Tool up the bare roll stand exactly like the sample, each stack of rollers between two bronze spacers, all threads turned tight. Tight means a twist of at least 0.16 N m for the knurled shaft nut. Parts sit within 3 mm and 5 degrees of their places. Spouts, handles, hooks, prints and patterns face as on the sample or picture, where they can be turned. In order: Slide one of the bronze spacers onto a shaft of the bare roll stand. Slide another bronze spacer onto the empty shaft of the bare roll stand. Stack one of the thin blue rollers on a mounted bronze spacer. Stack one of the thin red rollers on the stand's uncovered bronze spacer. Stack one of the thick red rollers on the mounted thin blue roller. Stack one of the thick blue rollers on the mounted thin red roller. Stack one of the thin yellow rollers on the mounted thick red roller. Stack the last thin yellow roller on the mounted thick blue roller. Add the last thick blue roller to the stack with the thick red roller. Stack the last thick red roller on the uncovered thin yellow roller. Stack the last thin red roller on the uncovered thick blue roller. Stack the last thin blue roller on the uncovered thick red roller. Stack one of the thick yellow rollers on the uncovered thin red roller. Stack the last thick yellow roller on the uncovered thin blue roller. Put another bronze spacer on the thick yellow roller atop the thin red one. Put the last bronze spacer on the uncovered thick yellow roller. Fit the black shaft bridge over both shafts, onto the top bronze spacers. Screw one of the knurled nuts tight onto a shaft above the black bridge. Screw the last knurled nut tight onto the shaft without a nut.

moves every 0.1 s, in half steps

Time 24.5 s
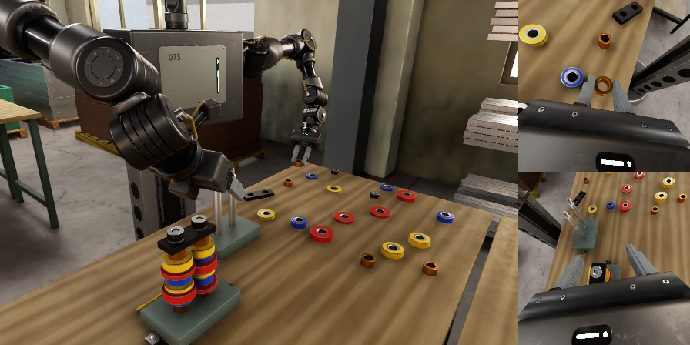C522 R485566395528567569593500462078e409496386 L538616569467567434411500545031e542515646

L483430410500532500500
L481438405498534501500
L481442400498538501500
L479446401500538500500
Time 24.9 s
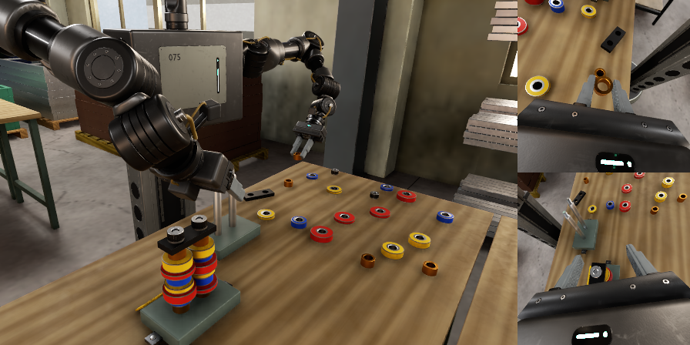C522 R485567395528567569593500462078e409496386 L535603551453567443423500564031e551518640

L480448398500538500500
L479452399500538500500
L478454397500538500500
L473456397500540500500e592534364
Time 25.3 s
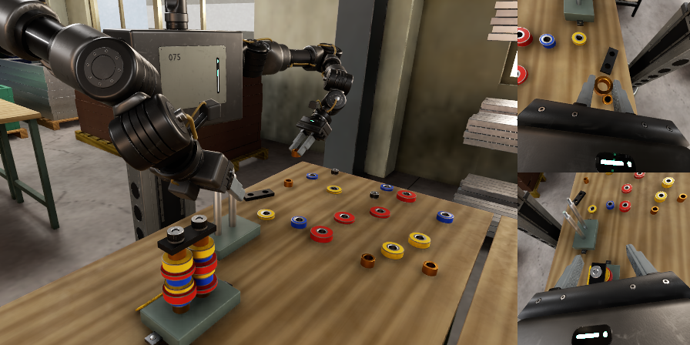C522 R485567395528567569593500462078e409495386 L531594532440568458443500582031e569528622

L470456398499540503500e585522352
L466458400500540500500
L460460402500540500500
L454460402500540500500
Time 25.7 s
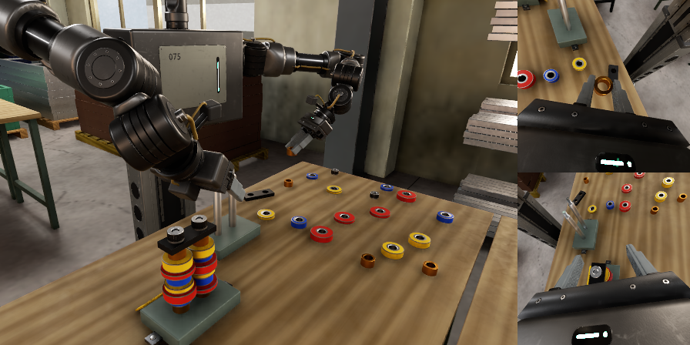C522 R485567395528567569593500462078e409495386 L525586512430568475467500594031e583531592

L450462403498540501500
L447466405500540500500
L444468408500538500500e499476329
L437470408500540500500
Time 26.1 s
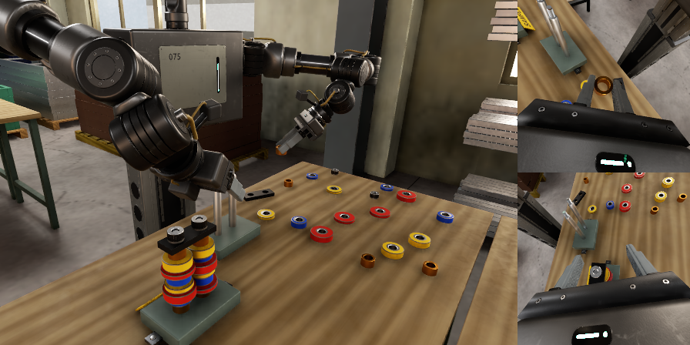C522 R485567395528567569593500462078e409495386 L515579494426567495493500600031e587529558

L434472412500540500500
L429476416500538500500
L428478418500538500500
L424480420498538501500
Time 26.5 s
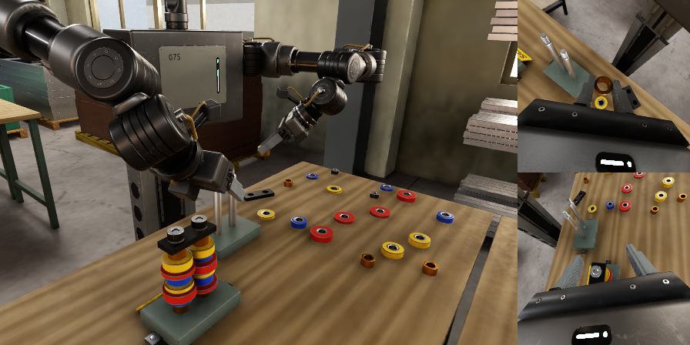C522 R485567395528567569593500462078e409495386 L502574477427567515520499598031e578523526

L424482418498538501500
L422486418500538500500
L423490420500538500500e368430368
L425496422499538498500e354420380
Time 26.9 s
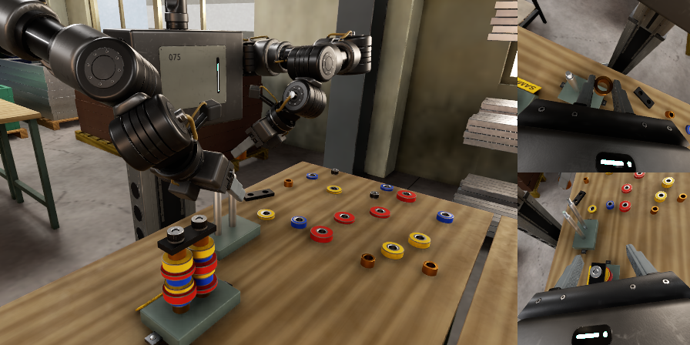C522 R485567395528567569593500462078e409495386 L487572461433566534544499590031e558513498

L431504426497534499500e345422401
L449516445497526499500e373450431
L470524466498516501500e417480461
L491520486e465498486
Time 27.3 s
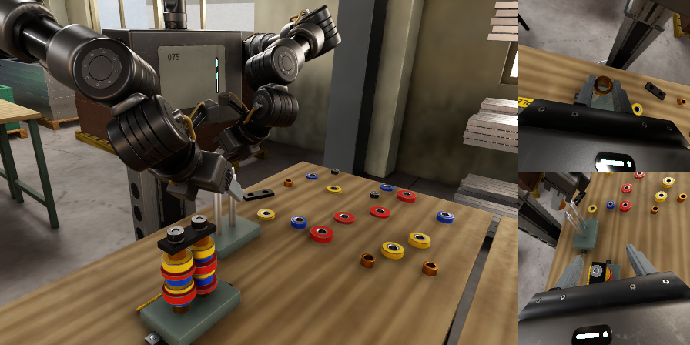C522 R484567394528567569593500462078e409496386 L476574450441567545561500579031e533502483

Le490502497
hold
L501500502500500500500
hold
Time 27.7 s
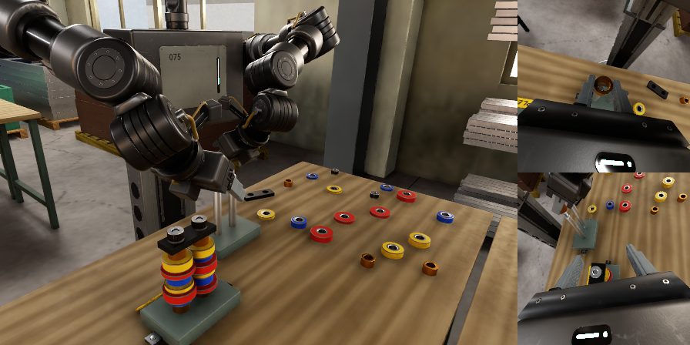C522 R485567395528567569593500462078e409495386 L476575449441567545561500579031e532502482

hold
hold
hold
hold
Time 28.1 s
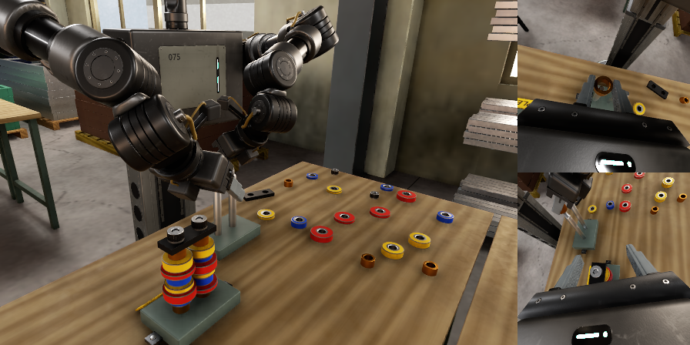C522 R485567395528567569593500462078e409495386 L476575449441567545561500579031e532502482

hold
hold
L498510501
L501520502
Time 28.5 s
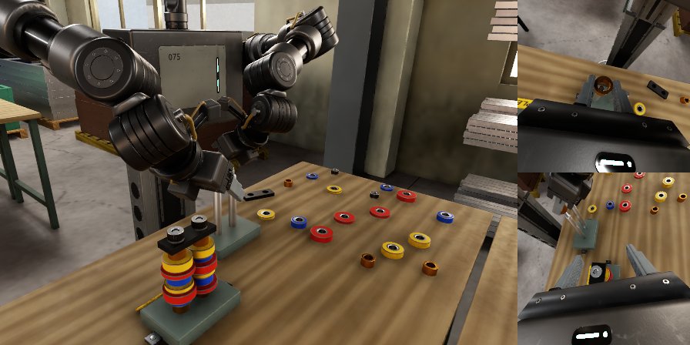C522 R485567395528567569593500462078e409495386 L476576449441567545561500579031e532503482

L501530502e499512498
L500532500e497508499
L500536500e495512498
L500542500e496522495
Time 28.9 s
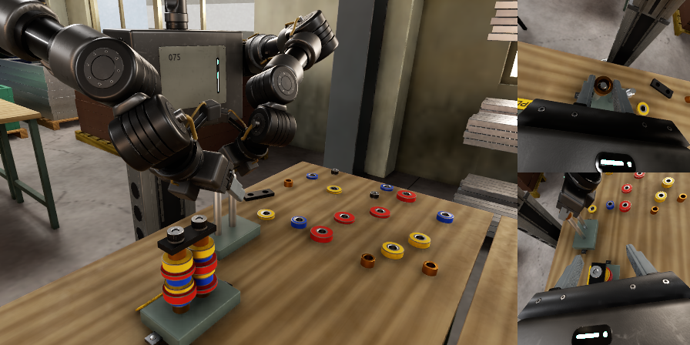C522 R485567395528567569593500462078e409496386 L476583449441567546561500579031e532505481

L501560502
L501580502
L501592502
L503596501
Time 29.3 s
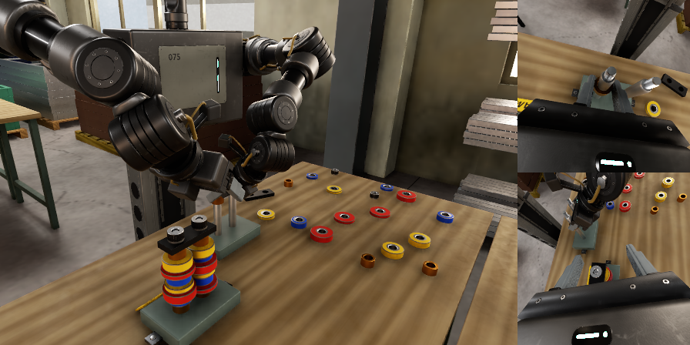C522 R485567395528567569593500462078e409495386 L476598449441567545561500579031e531514479

L503592501501500497500
L503586501
L503572501
L503556501
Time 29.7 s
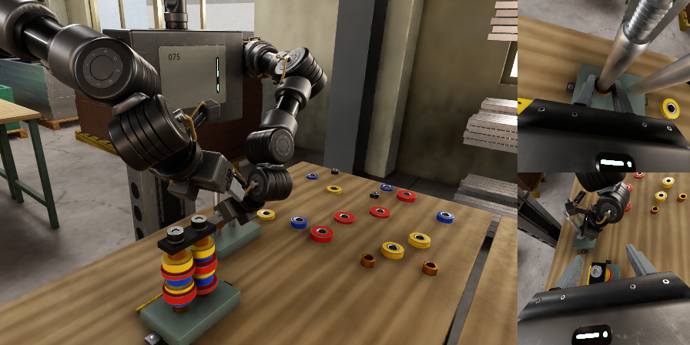C522 R485567394528567569593500462078e409495386 L476614449441567546561499579031e526526477

L503538501
L503526501500500500510
L503514501500500500505
hold
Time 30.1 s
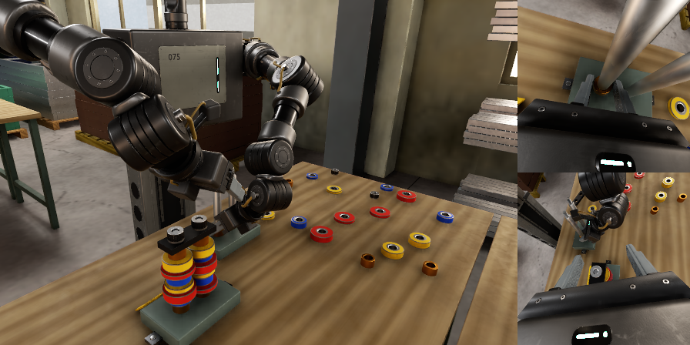C522 R485567395528567569593500462078e409495386 L476619449441567546561499579036e525530476

hold
hold
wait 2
L512488493
L529478491500496500500
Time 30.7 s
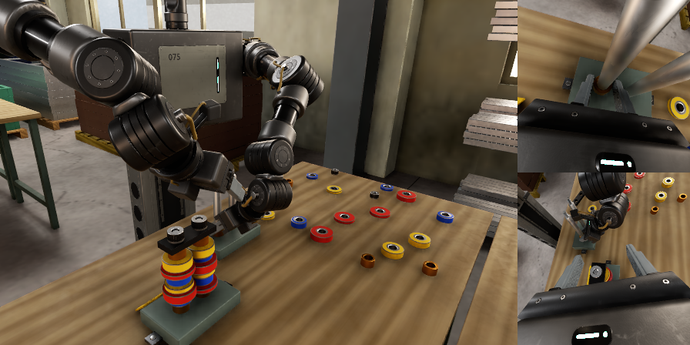C522 R485567395528567569593500462078e409495386 L477618449442567546561499579036e525530476

L554464501500486500500
L575460523500476500514
L580462553500468500500
L575468578498464501500
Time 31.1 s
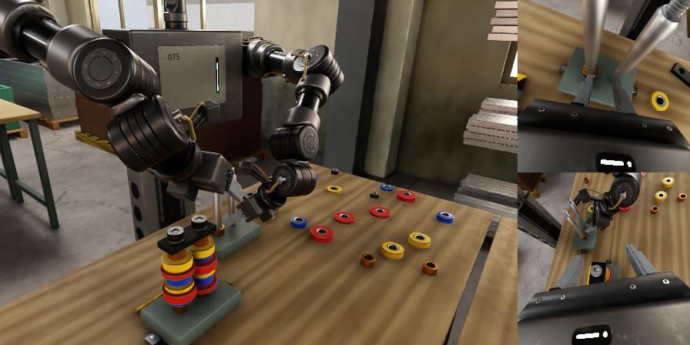C522 R485567394528567569593500462078e409495386 L489611452436567537550499587039e542524484

L562478594500460500500e657498626
L552484598500460500500
L547492602500460500500
L544494603500462500500
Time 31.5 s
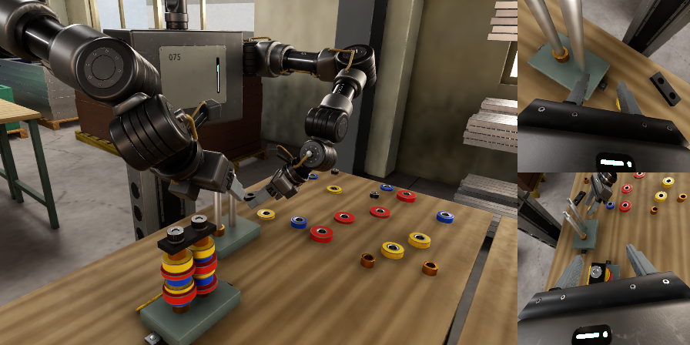C522 R485567395528567569593500462078e409496386 L500608471429568518525500597050e570524510

L541496607501462502500
L539498607501462502500
L539500607501462502500
L539500607500462500500
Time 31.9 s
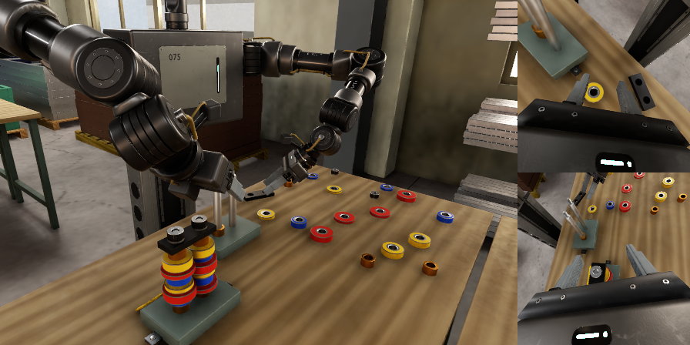C522 R485567395528567569593500462078e409496386 L508608491426567499499500600050e584527541

L539502607500462500500
L537504608500462500500
L537506608500462500500
L539508607500462500500
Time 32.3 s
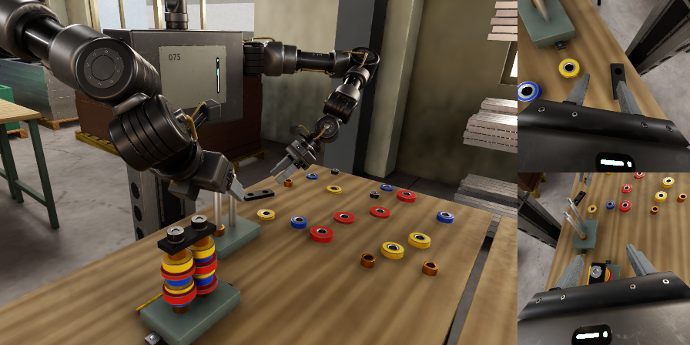C522 R485567395528567569593500462078e409496386 L515608512429567480473500596050e587529576

L540512605500462500500
L540518605501462502500
L538524601500464500500
L536532595500466500500
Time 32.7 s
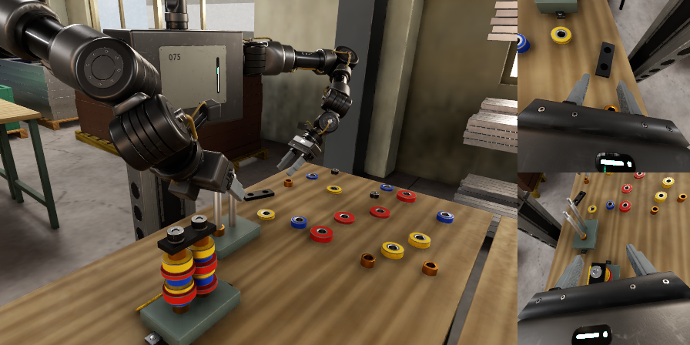C522 R485567395528567569593500462078e409496386 L523611532436567462450501586050e576530611

L526536569502476499500
L516536541502486499500
L506524515
hold
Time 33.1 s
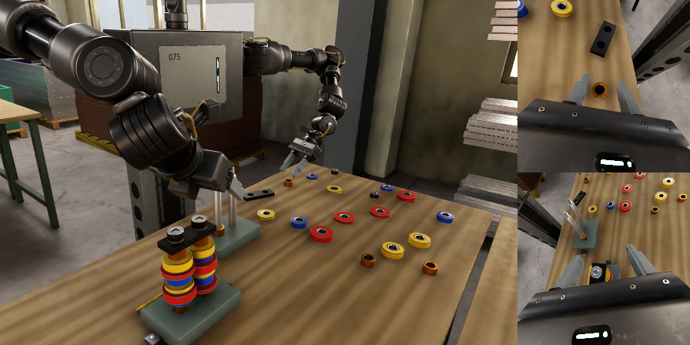C522 R485566395528567569593500462078e409496386 L527618542441567455440500580050e568530622

L502502499500500500500
hold
hold
L497510499
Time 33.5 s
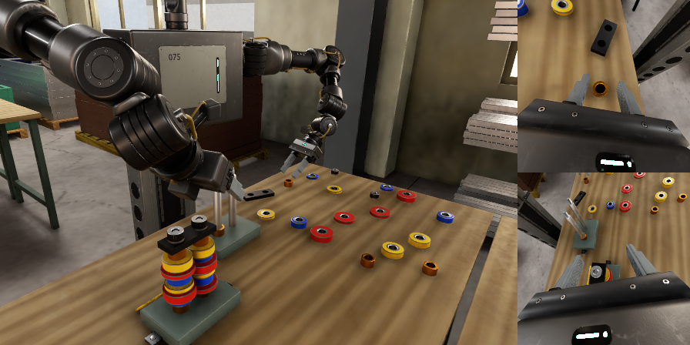C522 R485566395528567569593500462078e409495386 L527618542441567455440500580050e568530622

L497522499
L497530499501498502500e507516485
L500530500e506520487
L500526500
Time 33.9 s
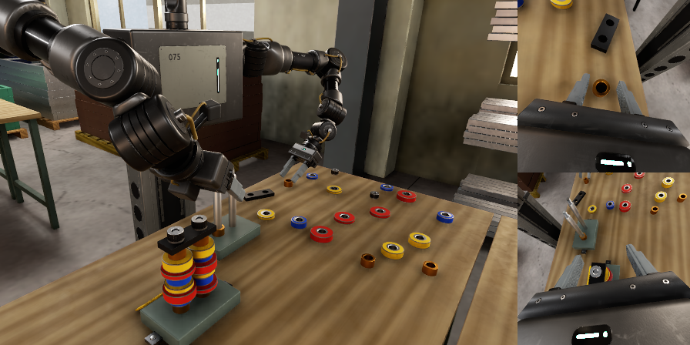C522 R485567395528567569593500462078e409495386 L527623542441567455439499579050e570532620

L502522499
L500512500
hold
hold
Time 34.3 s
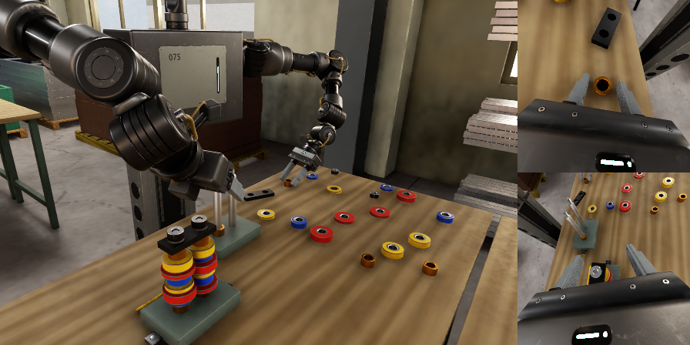C522 R485567395528567569593500462078e409495386 L527626542441567455439500579050e571534618

L500500500499500498460
L500500500500500500460
L500500500500500500460
L500500500500500500468
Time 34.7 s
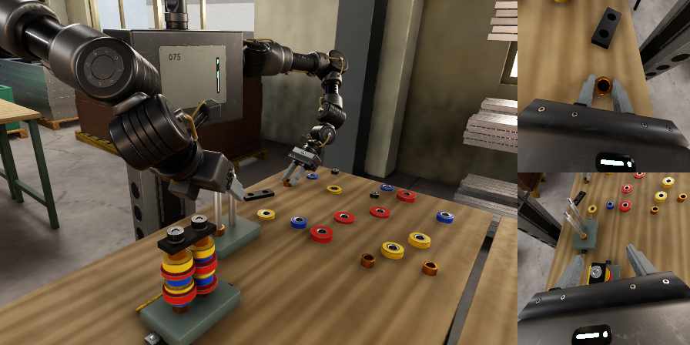C522 R485567395528567569593500462078e409495386 L527626542441567455439500579030e571534618

hold
hold
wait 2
L499482496
L499462492
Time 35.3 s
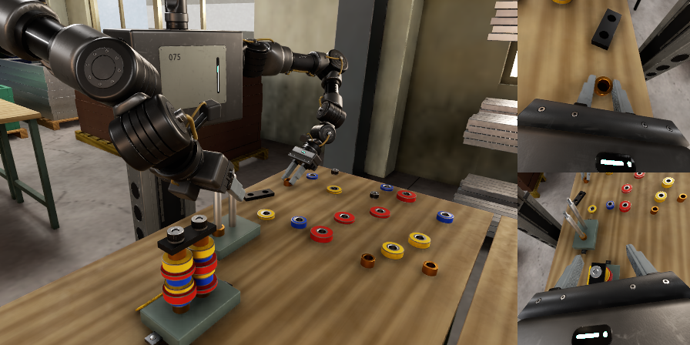C522 R485567395528567569593500462078e409495386 L527624542441567455439500579030e570533619

L498436473500502500500
L499418453
L497412430498504501500
L498416417498504501500
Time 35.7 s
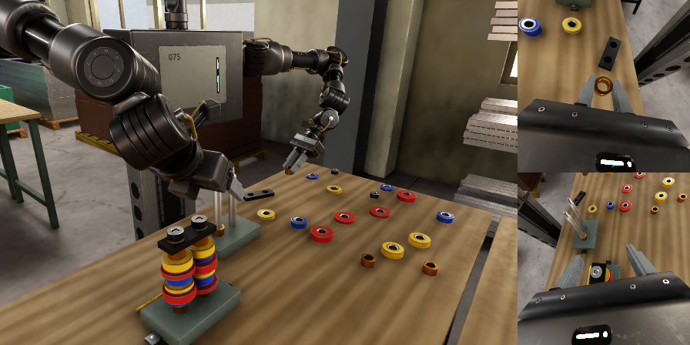C522 R485566395528567569593500462078e409495386 L526609532441567455440500580030e571530619

L497424409500506500500
L498428405e549484415
L495432401501504502500
L492436400498504501500
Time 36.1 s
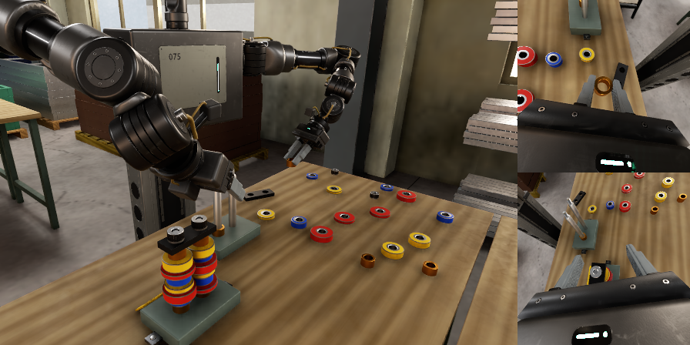C522 R485567395528567569593500462078e409495386 L526595514439567458443500582030e579528604

L485438399498506501500
L479440399
L469442401500504500500
L459446404500504500500e520468383
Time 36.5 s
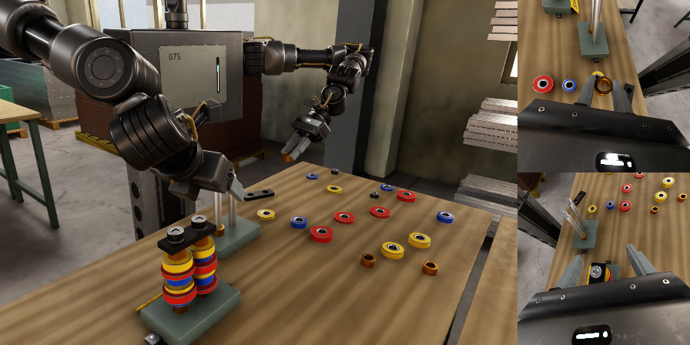C522 R485567395528567569593500462078e409495386 L521584494438567460445500584030e586524583

L447448407500506500500
L436454411500506500500
L426460417498504501500
L419464422498504501500
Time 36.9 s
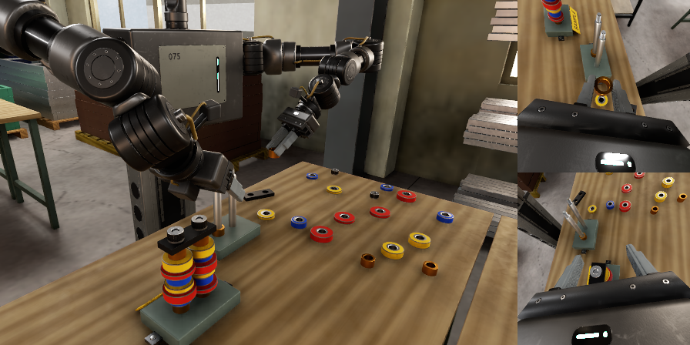C522 R485567394528567569593500462078e409495386 L509575477436567462449500586030e587519559

L412468426498504501500e478478376
L411474429500504500500e473478378
L409486430500504500500e464486379
L415498434500504500500e459500387
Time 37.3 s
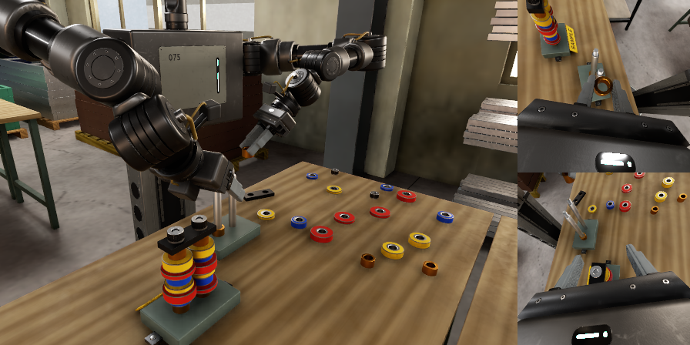C522 R485567395528567569593500462078e409496386 L491571463435567464451500587030e582515535

L437512451e469510418
L463522471498502501500e480518452
L486520490
hold
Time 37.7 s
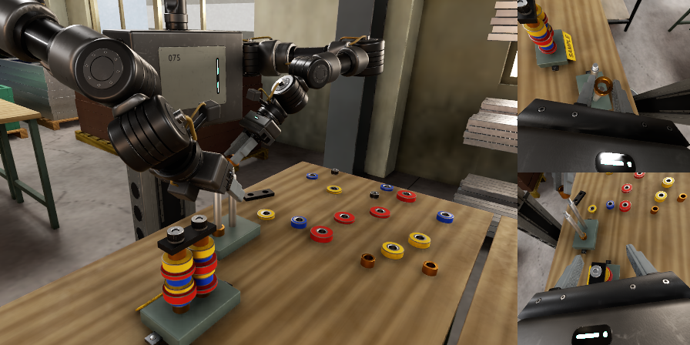C522 R485567394528567569593500462078e409496386 L484575458435567465452500588030e577518523

hold
hold
hold
L500512500
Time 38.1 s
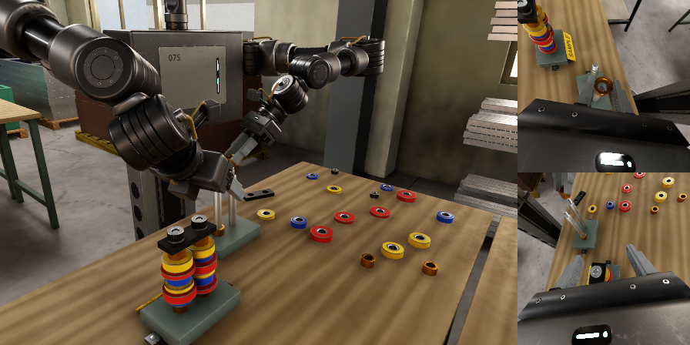C522 R485567395528567569593500462078e409496386 L484575458435567465452500588030e577518523

L500522500
L498532501
L500534500
L500538500
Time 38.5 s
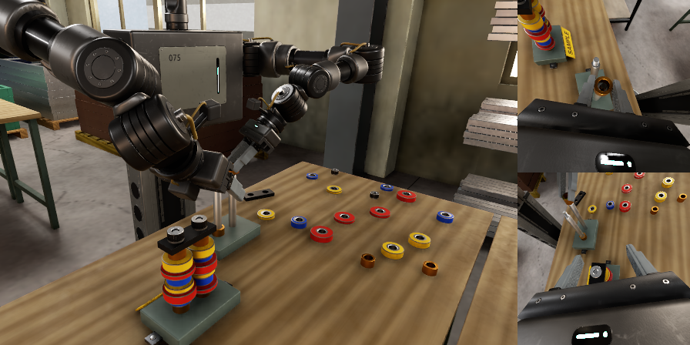C522 R485567395528567569593500462078e409496386 L484581458435567465452500588030e577522522

L501542502
L501560502
L503580501
L503592501e493562498
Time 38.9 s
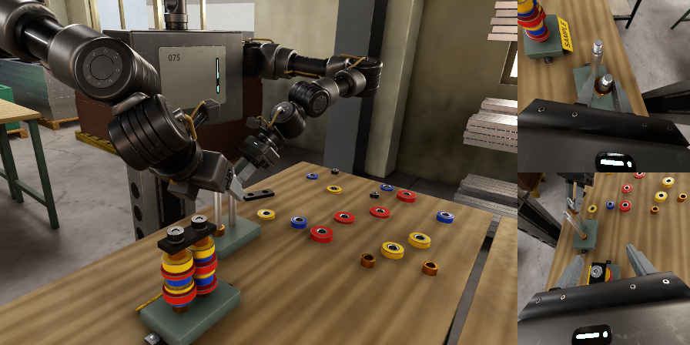C522 R485567395528567569593500462078e409496386 L484593458435567464452500588030e576531522

L503596501e492564501
L503594501
L503588501
L503570501
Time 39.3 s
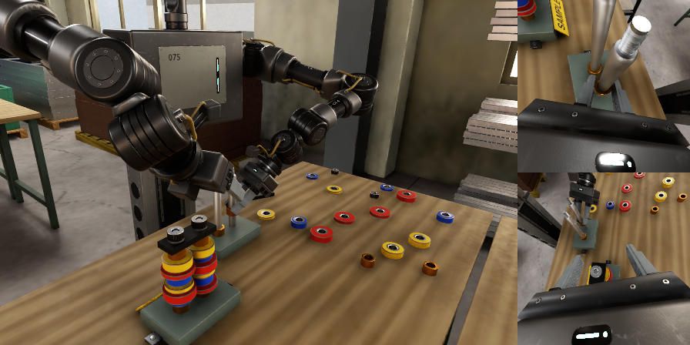C522 R485567395528567569593500462078e409496386 L484611458435567465453500588030e574544522

L503554501
L503536501
L503526501502500499514
hold
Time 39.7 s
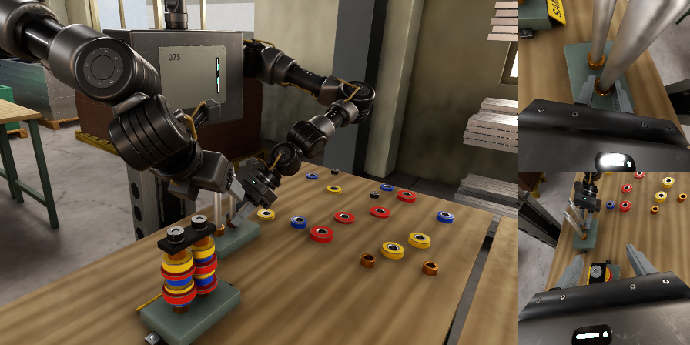C522 R485567395528567569593500462078e409496386 L484618458435567465452500588036e573550523

L503504501
hold
hold
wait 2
L514490510
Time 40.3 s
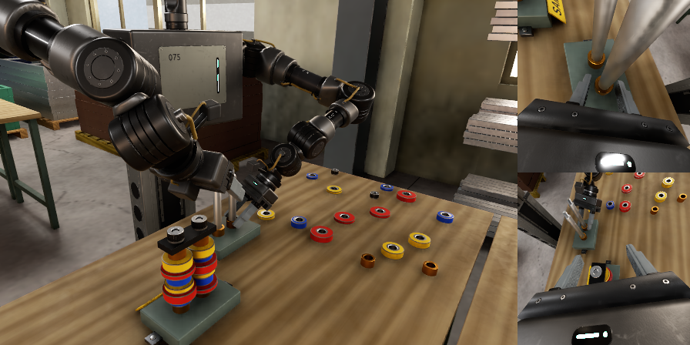C522 R485567395528567569593500462078e409496386 L484618458435567465452499588044e573550523

L529482521500498500500
L553470544499494498500
L569466564498488501518
L578466582498484501500e551464622
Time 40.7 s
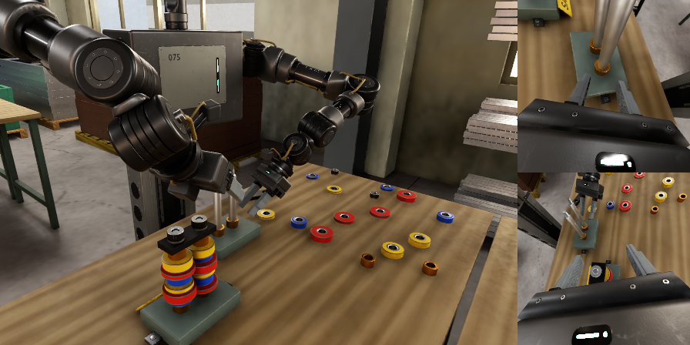C522 R485567394528567569593500462078e409496386 L495613467437567461448500585054e579546534

L577472590500480500500
L573478596500478500500
L569484598500476500500
L566490601500474500500
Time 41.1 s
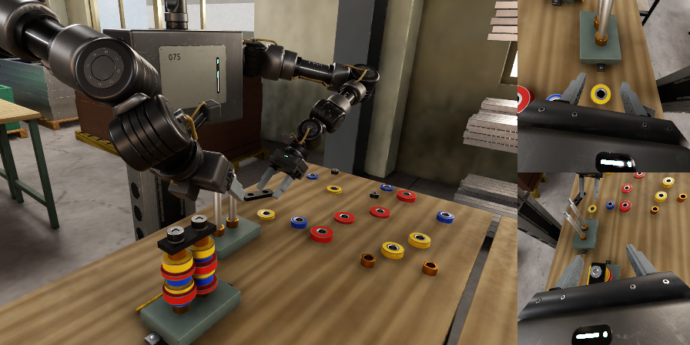C522 R485567395528567569593500462078e409496386 L509609486444567452435501576062e586541561

L565492604500472500500
L561496605500472500500
L561498605500470500500
L560500606500470500500
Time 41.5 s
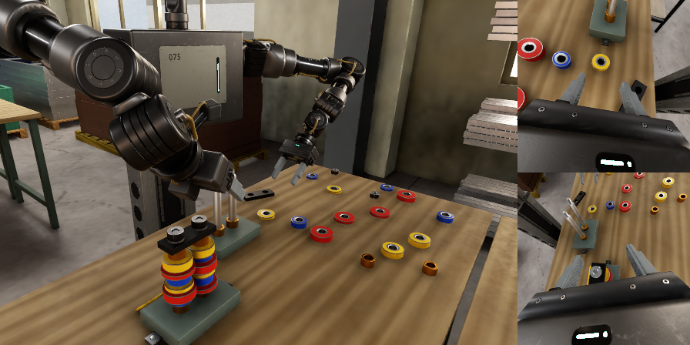C522 R485567395528567569593500462078e409496386 L522608506454567441422501562062e582538594

L560502606501470502500
L560502608501470502500
L561504609500468500500
L558506608500468500500
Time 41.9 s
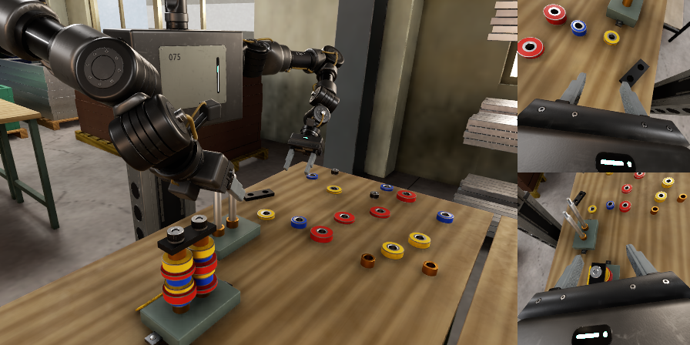C522 R485567395528567569593500462078e409496386 L533608527467567433410500544062e567530624

Re500500500 L558510606500470500500e405454605
L560512608500470500500
L560516606500470500500
L557526605502470499500
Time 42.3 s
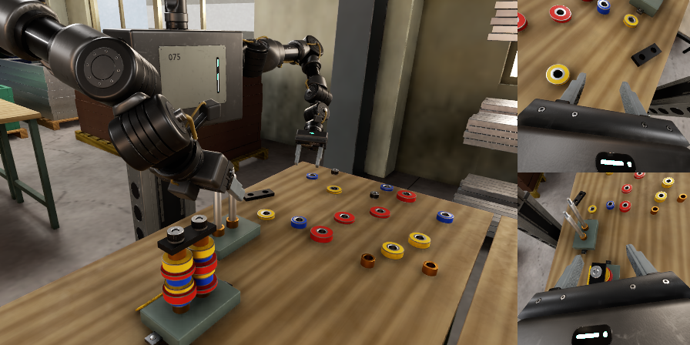C522 R485566395528567569593500462078e409496386 L545611548481567428403500525062e549522642

L554534597502472499500
L540540570500480500500e473492519
L523538543500488500500e493506505
L508526516e502512499
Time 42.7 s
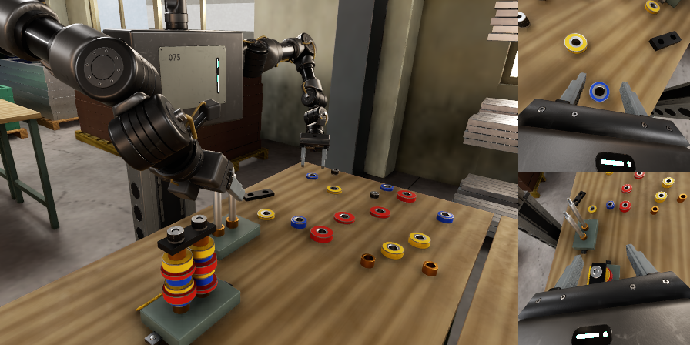C522 R485567395528567569593500462078e409496386 L552618560490567426401500513062e542519646

Le504502499
hold
L500500500
hold
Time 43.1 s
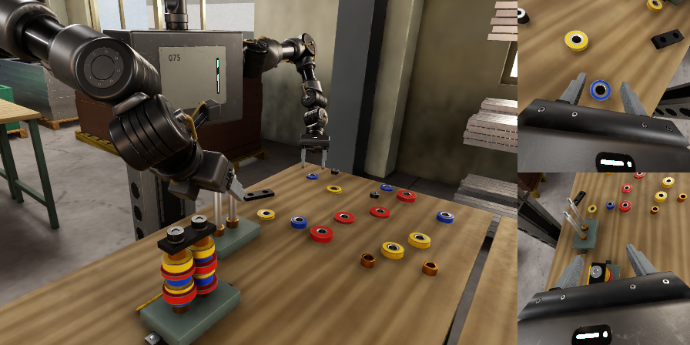C522 R485567395528567569593500462078e409496386 L552619561491567426401500513062e543520646

L502506499
L500516500
L501526497e528508483
L502530499e539508472
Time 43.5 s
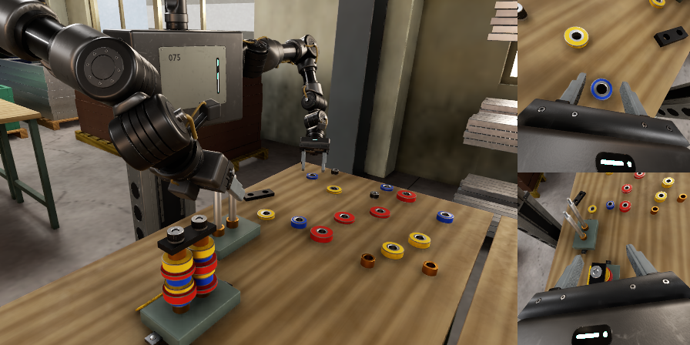C522 R485566395528567569593500462078e409496386 L552622560490567426401500513062e545521644

L499530498e539508472
L498526501e531508475
L500516500
L501508502
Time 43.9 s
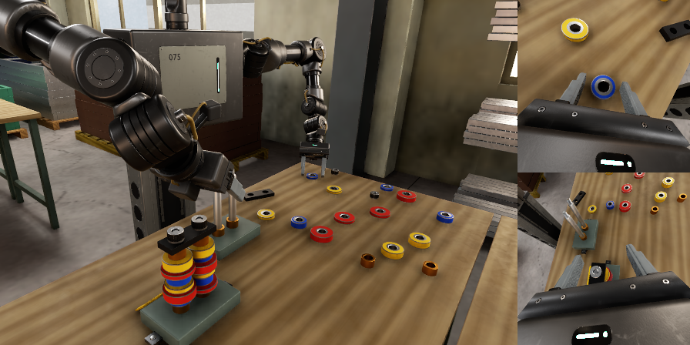C522 R485567395528567569593500462078e409496386 L552626560490567427401500513062e552522640

L500502500
hold
L499500498500500500460
L500500500500500500460
L500500500500500500460
